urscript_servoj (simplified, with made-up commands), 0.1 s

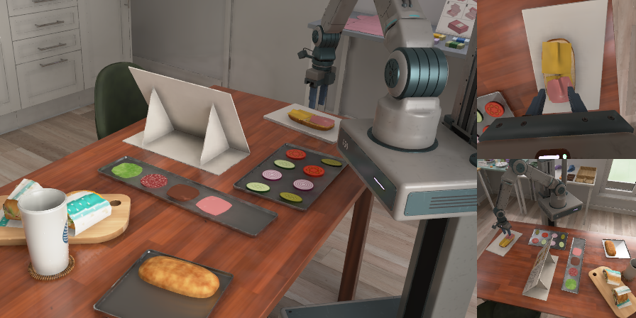R joints 91 48 4 100 -5 32 -30, 82 -525 95, 1 0 -100, -81 -59 -1, 44. Torso joints 557. Base. Camera 700 1059 717, -20 -87 -45, -98 20 5
servoj([1.5866, 0.8351, 0.0716, 1.7503, -0.0817, 0.5549, -0.5288])
rq_move(154)
set_torso([0.557])
set_base([0.000, 0.000, 0.0000])

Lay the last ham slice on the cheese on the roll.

servoj([1.5216, 0.7651, 0.0623, 1.8978, -0.0723, 0.4788, -0.4733])
rq_move(155)
